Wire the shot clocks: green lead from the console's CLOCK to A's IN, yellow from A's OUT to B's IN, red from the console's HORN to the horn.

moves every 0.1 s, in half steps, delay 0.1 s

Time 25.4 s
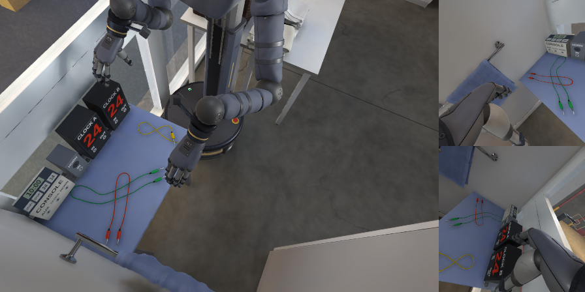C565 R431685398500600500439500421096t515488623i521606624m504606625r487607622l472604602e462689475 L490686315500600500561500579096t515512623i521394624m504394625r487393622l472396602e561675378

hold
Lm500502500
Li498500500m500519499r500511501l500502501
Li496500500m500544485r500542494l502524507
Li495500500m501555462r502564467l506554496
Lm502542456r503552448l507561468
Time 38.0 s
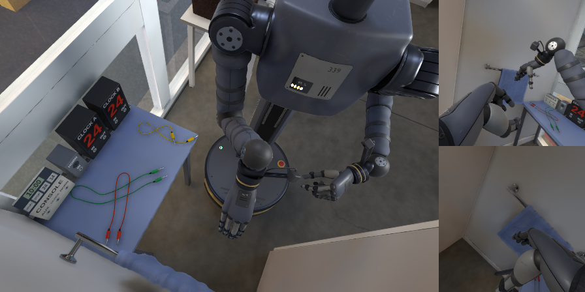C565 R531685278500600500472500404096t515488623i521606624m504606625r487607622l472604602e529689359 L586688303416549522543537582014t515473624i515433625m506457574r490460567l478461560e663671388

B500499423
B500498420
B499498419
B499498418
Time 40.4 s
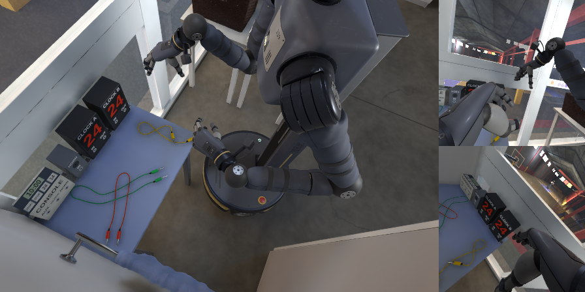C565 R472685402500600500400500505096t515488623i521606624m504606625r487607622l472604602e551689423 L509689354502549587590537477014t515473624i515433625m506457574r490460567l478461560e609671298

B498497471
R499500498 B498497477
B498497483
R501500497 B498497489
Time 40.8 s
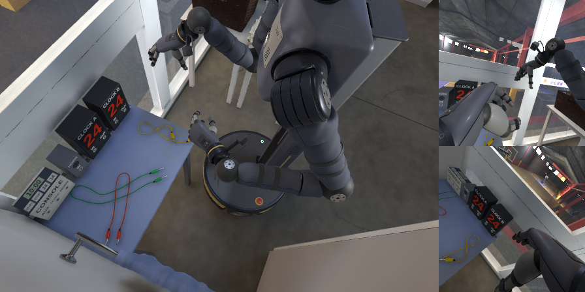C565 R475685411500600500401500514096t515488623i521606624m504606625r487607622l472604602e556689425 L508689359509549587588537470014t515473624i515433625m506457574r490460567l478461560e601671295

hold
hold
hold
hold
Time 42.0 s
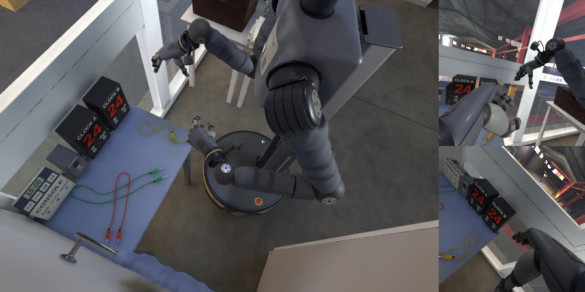C565 R475697411500600500401500515096t515488623i521606624m504606625r487607622l472604602e558698425 L508701360510549587587537469014t515473624i515433625m506457574r490460567l478461560e600680296

R500536500e497540499 L500536500e499540498
R500538500e499540498 L500538500e500540500
R500540500e500540500 L500540500e500540500
R500540500e500540500 L500540500e500540500
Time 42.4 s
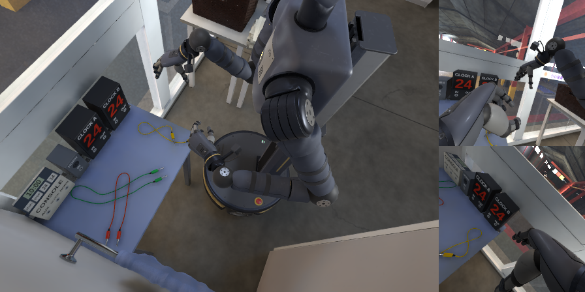C565 R475705411500600500401500515096t515488623i521606624m504606625r487607622l472604602e558707425 L508709360510549587587537469014t515473624i515433625m506457574r490460567l478461560e600689296

R500540500e500540500 L500540500e500540500
R500538500e499540498 L500538500e500540500
R500540500e500540500 L500540500e500540500
R500538500e500540500 L500540500e500540500
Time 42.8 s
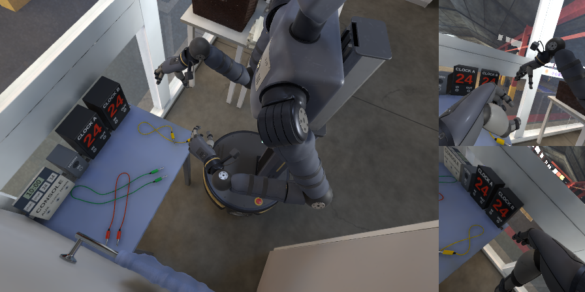C565 R475714411500600500401500515096t515488623i521606624m504606625r487607622l472604602e558716425 L508718360510549587587537469014t515473624i515433625m506457574r490460567l478461560e600698296

R500538500e500540500 L501538502e500540500
R500532500e494540499 L501532502e501538497
R500522500e489534497 L500522500e501532494
hold
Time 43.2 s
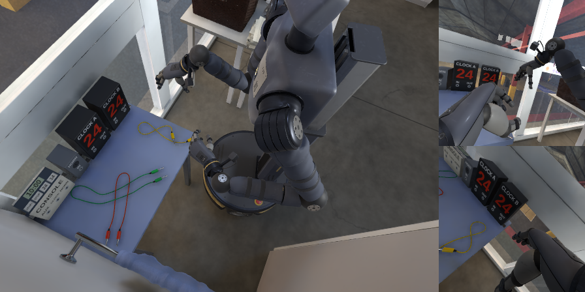C565 R475722411500600500401500515096t515488623i521606624m504606625r487607622l472604602e558725425 L508726360510549587587537469014t515473624i515433625m506457574r490460567l478461560e600706296

hold
R501500502
hold
hold
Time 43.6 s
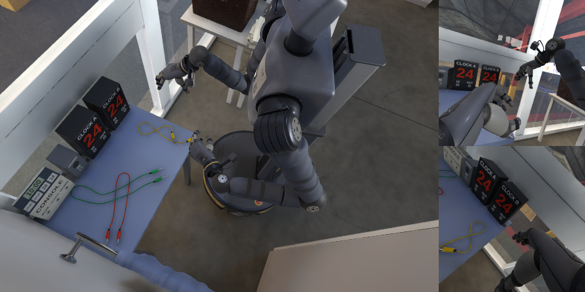C565 R475722411500600500401500515096t515488623i521606624m504606625r487607622l472604602e557727425 L508726360510549587587537469014t515473624i515433625m506457574r490460567l478461560e600708295

R501504506496500500500e505502511 L490502492497504499500
R504506514491500501500e509504525 L477504482496508498500
R506512529485502502500e519506542 L458508467490516495500
R508516540479502504500e531506558 L440512453486522492500
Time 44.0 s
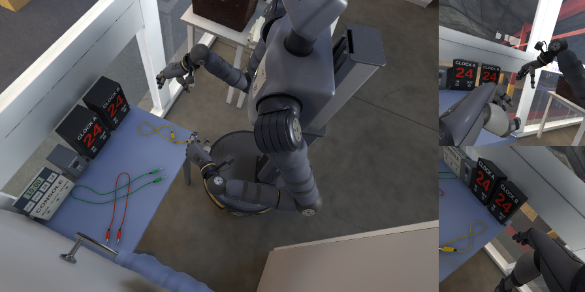C565 R476723414499600494401500515096t515488623i521606624m504606625r487607622l472604602e559727430 L503727356517552584586534462014t515473624i515433625m506457574r490460567l478461560e592711289

R512522554473502505500e546504577 L423514440484526493500
R514524564468502506500e560498592 L415514435481528493500
R516526568464502506500e570490598 L414514433478530495500
R517528569461502505500e576484577 L417516434479530497500
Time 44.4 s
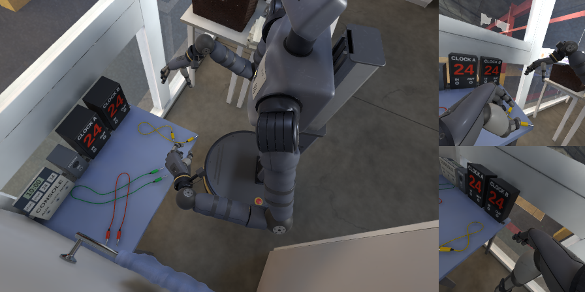C565 R479728426495596471401500516096t515488623i521606624m504606625r487607622l472604602e571727449 L486731342536561570577523440014t515473624i515433625m506457574r490460567l478461560e563712275

R517528569461502505500e576484547 L421524438477530498500
R516528568462504507500e568486526 L427532444478530499500
R518530567462504507500e559488520 L436542450477532500500
R518530567462502507500e547488515 L446552458478532502500
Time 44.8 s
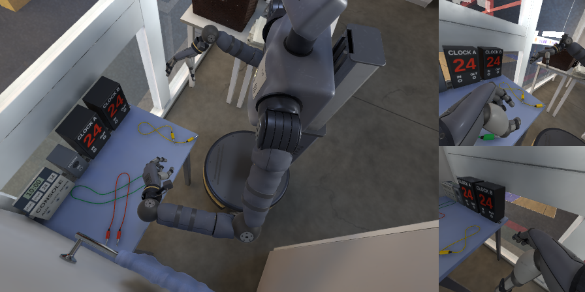C565 R482733439490585448402500518096t515488623i521606624m504606625r487607622l472604602e583724456 L472736330549569553563513424014t515473624i515433625m506457574r490460567l478461560e542709271

R516528568462502507500 L454554467480528503500
R517528565465502508500 L463550474483524503500
R515524554469502507500 L474538481486518504500
R510518543475502506500 L484524489490510504500
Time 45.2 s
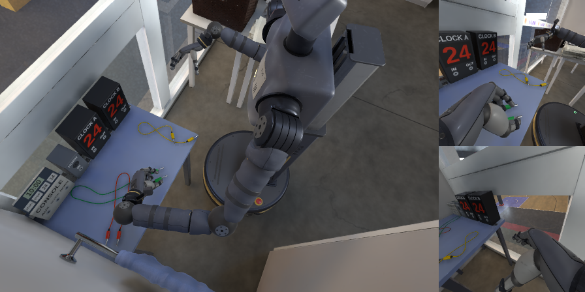C565 R486739454485565426402500520096t515488623i521606624m504606625r487607622l472604602e591722460 L463748322557576530545502411014t515473624i515433625m506457574r490460567l478461560e521705276

R508514528483502503500
R506508517489502502500 L499504498
R503504508
L500500500
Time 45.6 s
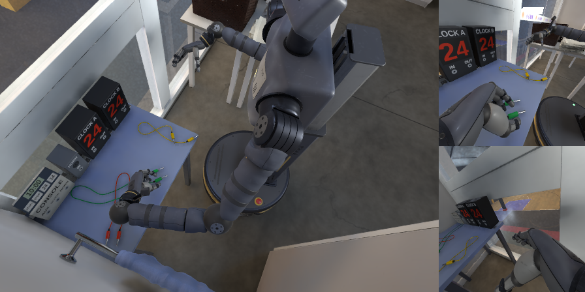C565 R487741458482558421402500521096t515488623i521606624m504606625r487607622l472604602e591721460 L462750321557577528544500410014t515473624i515433625m506457574r490460567l478461560e520705277

hold
hold
L499506503
L497514507498498501500
L496526509498496501500
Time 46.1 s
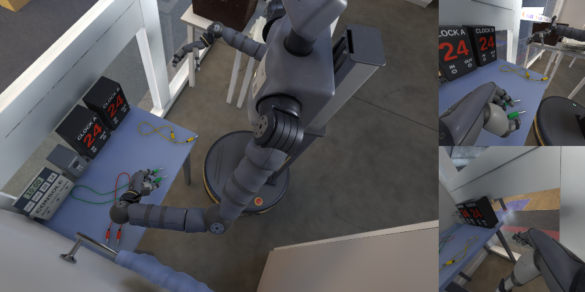C565 R487741458482558421402500521096t515488623i521606624m504606625r487607622l472604602e591721460 L462751322557578528544500410014t515473624i515433625m506457574r490460567l478461560e520705277

L496534509498496501500
L496538509500496500500
L499534506
L499524503
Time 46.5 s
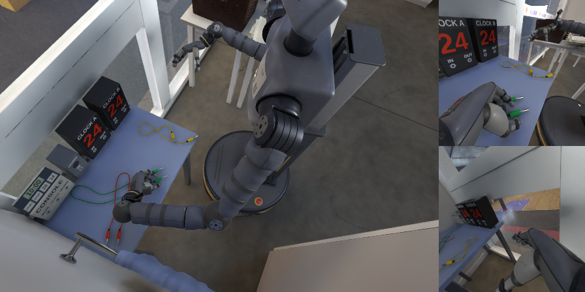C565 R487741458482558421402500521096t515488623i521606624m504606625r487607622l472604602e591721460 L461759323556578529547500411014t515473624i515433625m506457574r490460567l478461560e519707280

L498512501
L500504500
hold
Lt499497500i500501500m500500499r500500499
Lt499493499i500506499m500500497r500500497l501500498
Lt500491498i501507498
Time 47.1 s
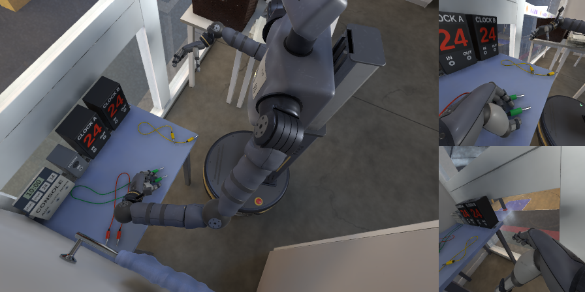C565 R487741458482558421402500521096t515488623i521606624m504606625r487607622l472604602e591721460 L461760324556578529547500412014t516473624i516433625m506456574r490460566l478461560e519708281

L500504500t499493499m500500497r500500497l501500497
L500506500t498506501i499495501m500500502r500500502l500500501
Lt498509502r500500502
Lt497510502
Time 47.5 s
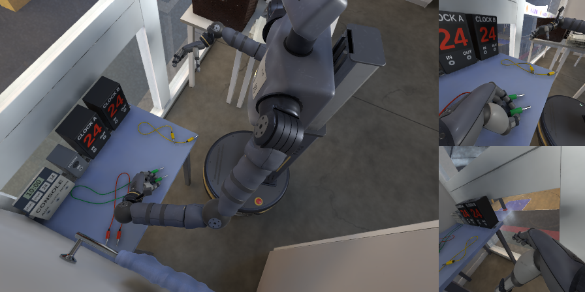C565 R487741458482558421402500521096t515488623i521606624m504606625r487607622l472604602e591721460 L461761323556578529547500412004t517467623i516438624m506457571r490460564l479461557e519708281

Lt497510502i499495502
Lt496509501i499495502
Lt497499500i499499501
Lt498494500i500503501
Lt498494500
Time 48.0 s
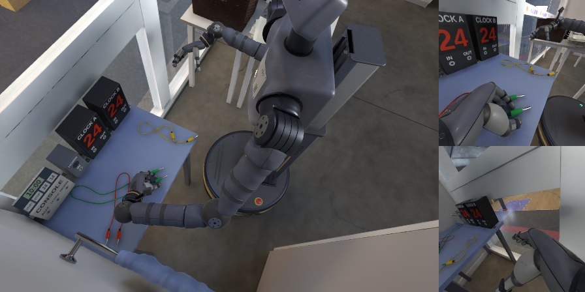C565 R487741458482558421402500521096t515488623i521606624m504606625r487607622l472604602e591721460 L461760324556578529547500412013t517474625i516436625m506457574r490460566l479461559e519708281

Lt498494500i500505500
Lt498494500i500507500
Lt498494499i500508499
Lt498493499i500508499
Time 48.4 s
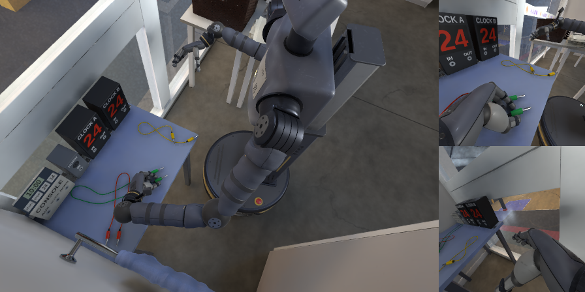C565 R487741458482558421402500521096t515488623i521606624m504606625r487607622l472604602e591721460 L460760324555578530547500412006t517468625i516438626m506457574r490460566l479461559e519708281

Lt499498499i501507499
Lt500490497i502512496m500500499r500500499
Lt501482493i504520492m500500497r500500497l500500497
L503508498497500499500t501475490i504525488
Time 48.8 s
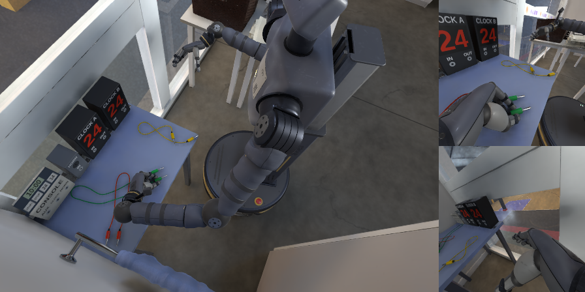C565 R487741458482558421402500521096t515488623i521606624m504606625r487607622l472604602e591721460 L460760324555578530547501412001t516465625i516442627m506457574r490460566l479461559e519708281

Lm500500497r500500497l501500497
Lt501477491m500500497r500500497l501499498
L504506500500500500500m500500497l501499498
Lm500500497r500500497l500499498
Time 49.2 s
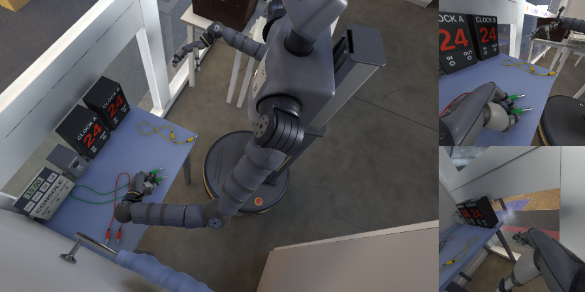C565 R487741458482558421402500521096t515488623i521606624m504606625r487607622l472604602e591721460 L461760324555578529547500412000t517464624i518443626m506456569r490460561l479460555e519708281

hold
Lm500500497r500499497l500500498
L502496499
L502484499m500500497r500499498l500499498
L502468499t502480492i502520491m500499498r500499498
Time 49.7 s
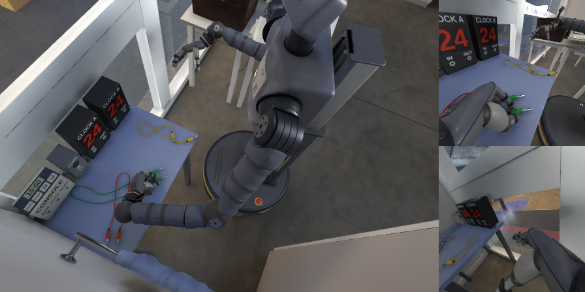C565 R487741458482558421402500521096t515488623i521606624m504606625r487607622l472604602e591721460 L461760324555578529547500412000t516464624i518443626m507456566r490459558l479459553e519708281

L502464499t503487496i501513495m500499498
L500476500t503489496i500511496r499499499l500499499
Lr499498499
R500500500
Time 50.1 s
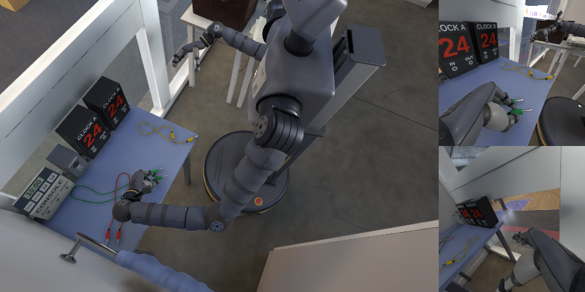C565 R487741458482558421402500521096t515488623i521606624m504606625r487607622l472604602e591721460 L461754323555578529547500412000t516464624i517443626m507455563r490458556l478458551e520707279

L500500500
hold
L497498499499496498500
L493496497496490498500
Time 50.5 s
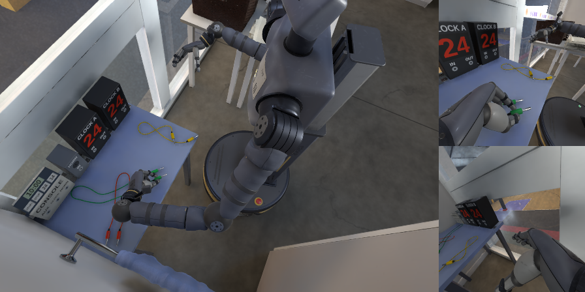C565 R487741458482558421402500521096t515488623i521606624m504606625r487607622l472604602e591721460 L461754323555578529547500412001t516465624i516443626m507455563r490457556l478458551e520707279

L490492495492482495500
L486488492490476495500
L482486490489472493500
L479484489486468490500
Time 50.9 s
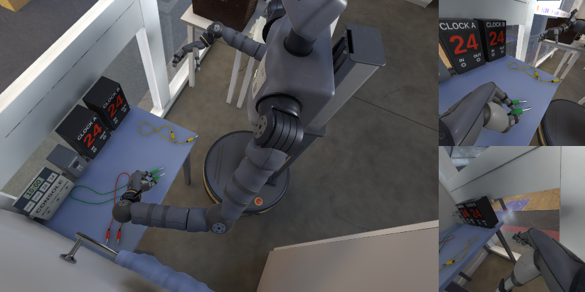C565 R487741458482558421402500521096t515488623i521606624m504606625r487607622l472604602e591721460 L459752323554578532557494418001t516465624i516443626m507455563r490457556l478458551e522706277

L478482488488464489500
L476482489489464490500
L476484489491466489500
L475486487491466489500
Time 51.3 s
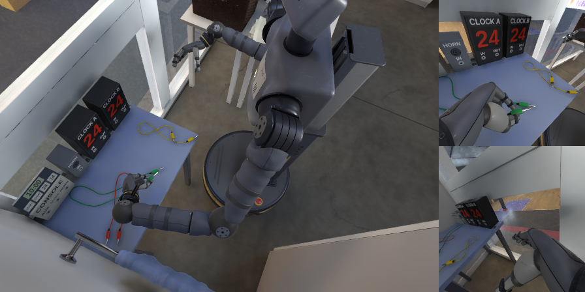C565 R487741458482558421402500521096t515488623i521606624m504606625r487607622l472604602e591721460 L453748320551577539577481439001t516465624i516443626m507455563r490457556l478458551e524704273

L475488487493464488500
L475490487494462490500
L474494485495462492500
L471498483497462492500
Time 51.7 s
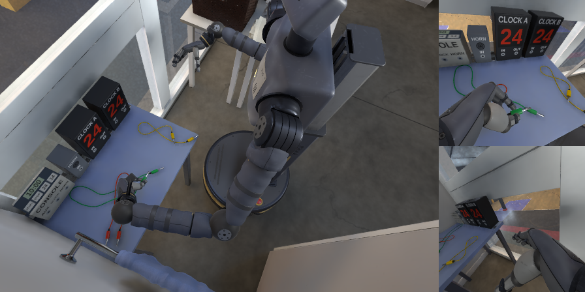C565 R487741458482558421402500521096t515488623i521606624m504606625r487607622l472604602e591721460 L448746318546575547587472460001t517465624i516443626m507455563r490457556l478458551e525704272

L472500485499464494500
L472502485499464494500
L472500485498462497500
L472500485499462498500
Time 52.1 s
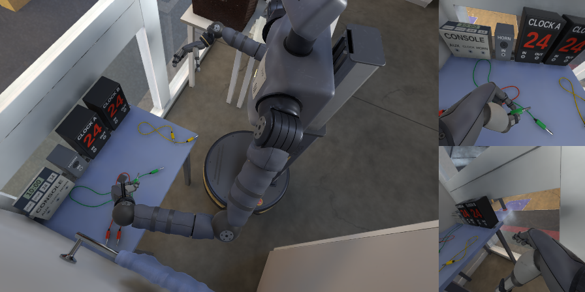C565 R487741458482558421402500521096t515488623i521606624m504606625r487607622l472604602e591721460 L440746314533574559594466489001t517465624i516443626m507455563r490457556l478458551e527704271

L469500484500462500500
L466500483498462501500
L468500482498462504500
L469500484499462506500
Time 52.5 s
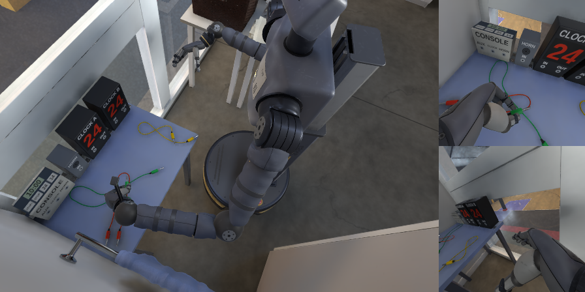C565 R487741458482558421402500521096t515488623i521606624m504606625r487607622l472604602e591721460 L434746311518574565593466513001t517465624i516443626m507455563r490457556l478458551e528705272

L467500485497462507500
L463500483496464509500
L461500482495464510500
L461500482495464510500
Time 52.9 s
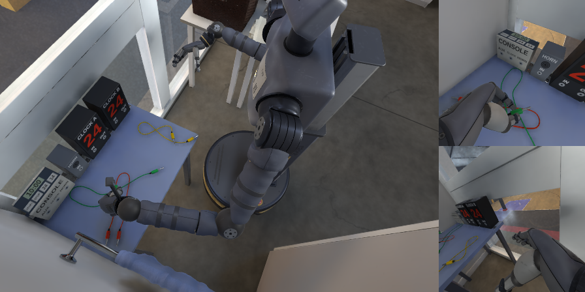C565 R487741458482558421402500521096t515488623i521606624m504606625r487607622l472604602e591721460 L424746307492576565586472542001t517465624i516443626m507455563r490457556l478458551e529709275

L458498481493464511500t502486496i502514495
L455500481490464511500t501487496i502512496
L448500481490464511500
L444500478490464511500t501485495i502515495
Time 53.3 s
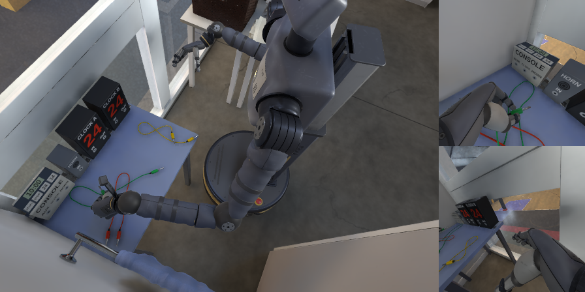C565 R487741458482558421402500521096t515488623i521606624m504606625r487607622l472604602e591721460 L415746303472577557575480563001t517465624i516443626m507455563r490457556l478458551e527712281

L438500475487464510500t501483494i503517493
L431500472485466510500t502481493i504520492
L428506474486470508500t502479492i504522491
L432516481488472507500t502477491i502524490
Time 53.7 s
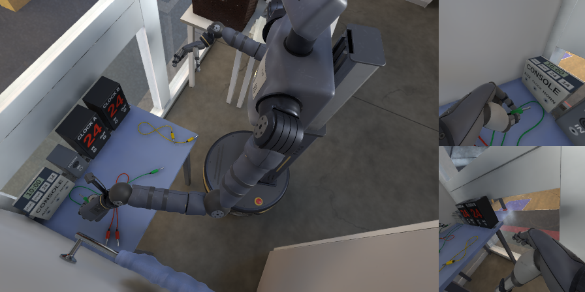C565 R487741458482558421402500521096t515488623i521606624m504606625r487607622l472604602e591721460 L401746297454579541557492582000t517464624i518443626m507455563r490457556l478458551e518713292

L447524491492480505500i500524489
L464528499492486503500t504477491i502523489
L478524502
L489516505
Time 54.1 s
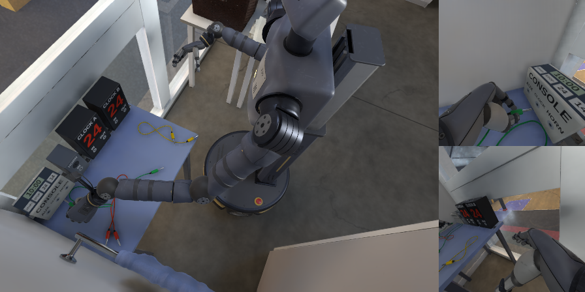C565 R487741458482558421402500521096t515488623i521606624m504606625r487607622l472604602e591721460 L389750294445579528544499590000t516464624i517444626m507455563r490457556l478458551e507711302

L497508502t503483494i501516494
Lt502488496i500510496
L500500500
hold
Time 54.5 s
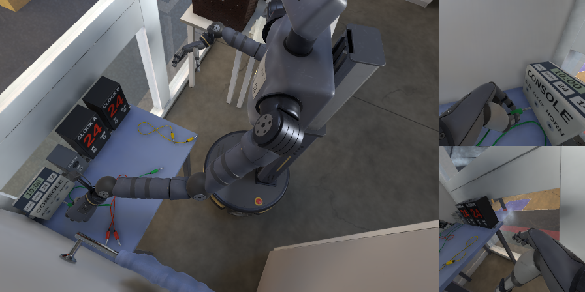C565 R487741458482558421402500521096t515488623i521606624m504606625r487607622l472604602e591721460 L387753295445579527543500590000t517465624i516443626m507455563r490457556l478458551e505710304

hold
hold
hold
L497498499502502503500
L493498500501504506500
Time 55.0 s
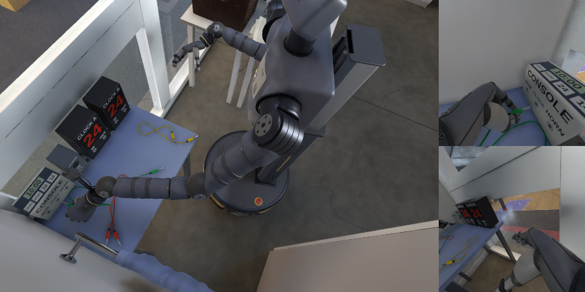C565 R487741458482558421402500521096t515488623i521606624m504606625r487607622l472604602e591721460 L387753295445579527543500590000t517464624i516443626m507455563r490457556l478458551e505710304

L488498500501506506500
L482496502504508507500
L480498505503508505500
L481498507
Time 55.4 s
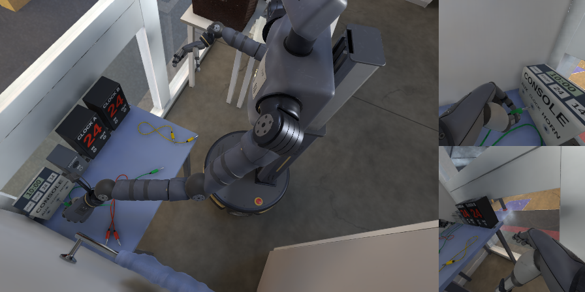C565 R487741458482558421402500521096t515488623i521606624m504606625r487607622l472604602e591721460 L384752295442576531548500588000t517464624i516443626m507455563r490457556l478458551e505709303

L485500507
L490498504
L497500502t500489497
hold
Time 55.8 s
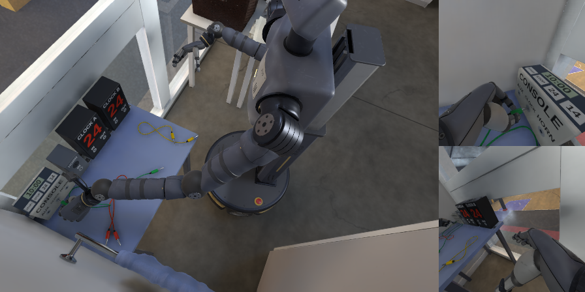C565 R487741458482558421402500521096t515488623i521606624m504606625r487607622l472604602e591721460 L381752296443575532549500587000t517464624i516443626m507455563r490457556l478458551e501707305

hold
hold
hold
Lt501494498i501506498
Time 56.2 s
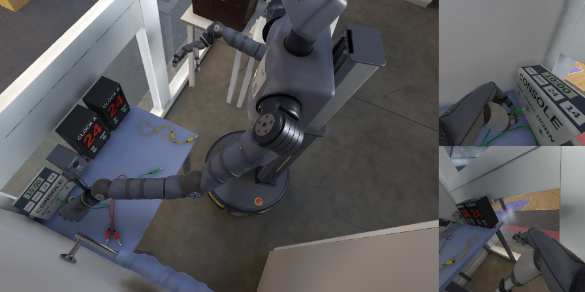C565 R487741458482558421402500521096t515488623i521606624m504606625r487607622l472604602e591721460 L381752296443575532549500587001t517465625i516443626m507455563r490457556l478458551e501707305

Lt501500500i500501500
Lt500502500i500499500
Lt500503500i500497500
Lt500503500i500496500
Lt500504500i499494500m500500502r500501502l500501501
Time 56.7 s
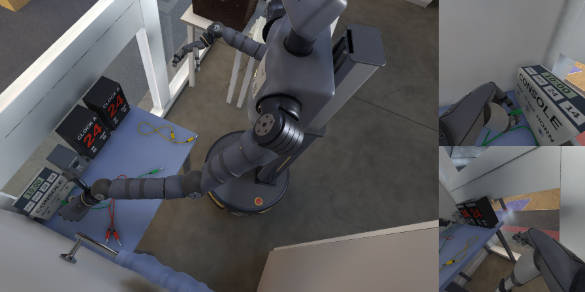C565 R487741458482558421402500521096t515488623i521606624m504606625r487607622l472604602e591721460 L381752297442575532549500587005t516468625i516441626m507455563r490457556l478458551e501707305

Lt499503500m500503504r501504504l501502505
Lm500501507r500501505l500502503
Lm500500504r500501503l500501504
Lt499500500m500500503r500499505l500500503
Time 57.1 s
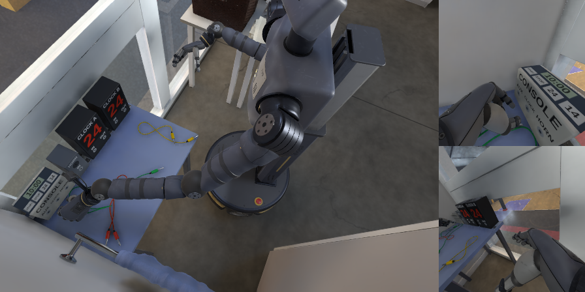C565 R487741458482558421402500521096t515488623i521606624m504606625r487607622l472604602e591721460 L381752297443575532549500587009t516471625i515436626m507457567r490460559l478459554e501707305

L502504499m500500502
L502508499
L502508499i500501499m500500502r500500502l501500501
L502504499m500500502
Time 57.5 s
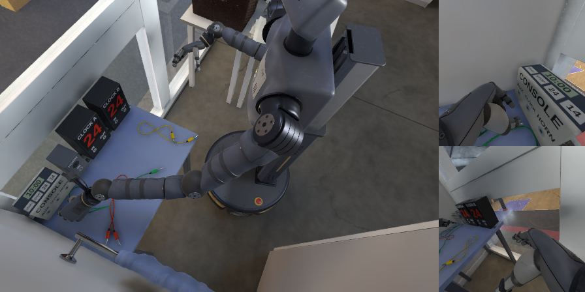C565 R487741458482558421402500521096t515488623i521606624m504606625r487607622l472604602e591721460 L381753296443575532549500587010t515471625i515435626m507457570r490459564l478460557e501707305

Lm500500502l500500501
Lm499500502r500501501l500501501
hold
Lt500494499i500504500m500499502l501501501
L500498500m500499501
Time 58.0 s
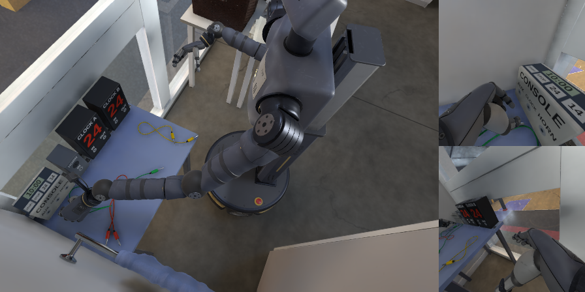C565 R487741458482558421402500521096t515488623i521606624m504606625r487607622l472604602e591721460 L382753296443575532549500587009t515471625i515436625m506457573r490460566l478461559e501707305

Lt500494500
Lt500499500i500501500
Lt500493498i501507498m500500499r500500499
Lt500499500i500502500m500500501r499500500
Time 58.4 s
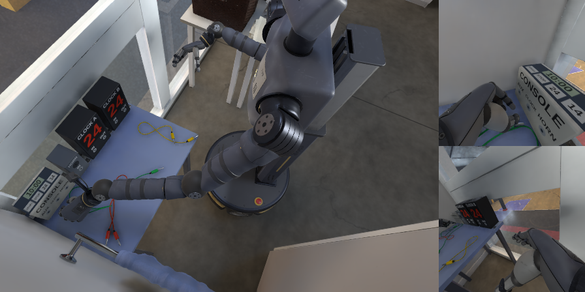C565 R487741458482558421402500521096t515488623i521606624m504606625r487607622l472604602e591721460 L382753296443575532549500587002t515465624i516440625m506457574r490460566l479461559e501707305

Lt501495499i501504499m500500499r500500499
Lt501489497i501509497m500500497r500500497l500500498
Lt500499500i500501500m500499500r501500500l500500501
Lt500496499i501504499m500500499r500500499l500500499
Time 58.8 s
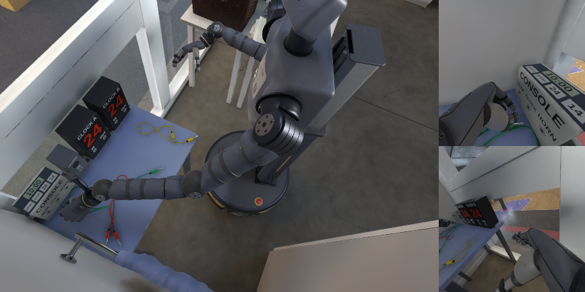C565 R487741458482558421402500521096t515488623i521606624m504606625r487607622l472604602e591721460 L382753296443575532549500587000t516459623i517446624m506456573r490460565l479461559e501707305

Lt499506502i499496502m500500502r500500502l500500501
hold
hold
Lt500502500i500499500
